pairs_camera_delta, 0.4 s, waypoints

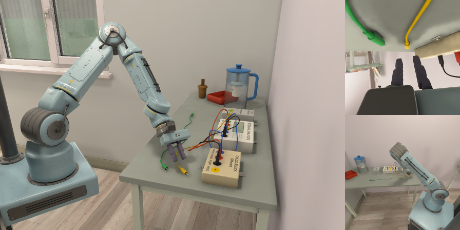R 13 145 865, 35 88 -33, 87 -18 46, 21. Base. Camera 1268, 0 -94 -35

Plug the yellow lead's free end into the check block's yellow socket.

position x=+14 y=+38 z=+2 rotation rx=+0.0 ry=+0.3 rz=+0.1 | base forward=+0 left=+0 turn_left=+0.0
